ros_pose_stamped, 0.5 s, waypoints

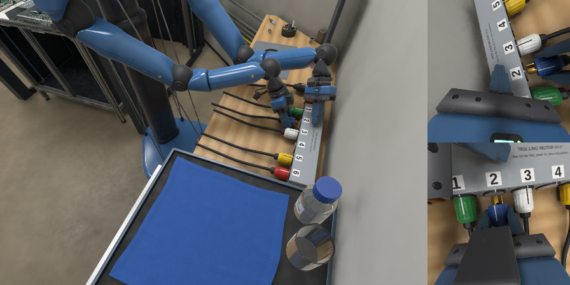R 611 228 28, 51 6 -86, 46 -86 21, 37. L 698 266 74, 44 -48 -76, -88 -4 -48, 0. Base. Camera 887 -351 716, -47 35 -81, 66 75 -6
right_pose: {position: {x: 0.6115, y: 0.2284, z: 0.0276}, orientation: {x: 0.929, y: 0.258, z: 0.264, w: 0.038}}
right_gripper: {position: 0.0368}
left_pose: {position: {x: 0.6977, y: 0.2664, z: 0.0737}, orientation: {x: 0.632, y: -0.693, z: 0.348, w: 0.001}}
left_gripper: {position: 0.0000}
base: {forward: 0.0000, left: 0.0000, turn_left: 0.000}

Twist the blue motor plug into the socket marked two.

right_pose: {position: {x: 0.6148, y: 0.2323, z: 0.0247}, orientation: {x: 0.932, y: 0.252, z: 0.256, w: 0.047}}
right_gripper: {position: 0.0274}
left_pose: {position: {x: 0.6982, y: 0.2665, z: 0.0527}, orientation: {x: 0.639, y: -0.692, z: 0.336, w: 0.011}}
left_gripper: {position: 0.0011}
base: {forward: -0.0002, left: 0.0003, turn_left: 0.000}
